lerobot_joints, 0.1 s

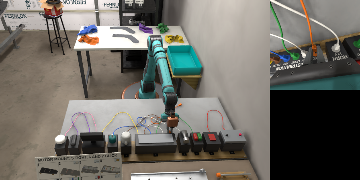R joints -13 11 97 -5 40 8, 860 169 59, 53 7 -84, -13 99 0, 13. Camera 1807 1 1209, -76 -6 -65, -9 100 1
{"j1.pos": -12.7, "j2.pos": 11.0, "j3.pos": 96.8, "j4.pos": -4.5, "j5.pos": 39.5, "j6.pos": 8.0, "grip.pos": 12}

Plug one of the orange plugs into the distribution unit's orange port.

{"j1.pos": -12.6, "j2.pos": 11.2, "j3.pos": 96.6, "j4.pos": -4.4, "j5.pos": 39.6, "j6.pos": 7.8, "grip.pos": 0}
